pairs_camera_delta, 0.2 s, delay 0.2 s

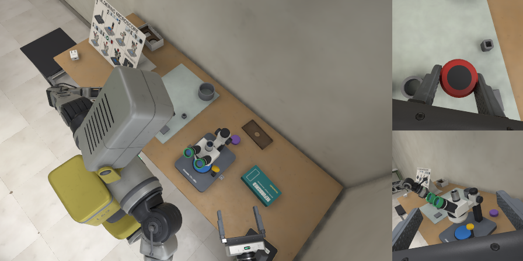R 135 265 784, -13 -87 48, 99 -8 12, 110. L -183 -135 1235, 50 12 86, 41 84 -36, 47. Base. Camera 1170, 7 -43 -90

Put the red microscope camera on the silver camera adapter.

R: position x=+0 y=+0 z=+0 | L: position x=+52 y=+6 z=-33 rotation rx=-0.3 ry=+2.2 rz=+4.8 grip=-10 | base forward=+0 left=+0 turn_left=+0.0
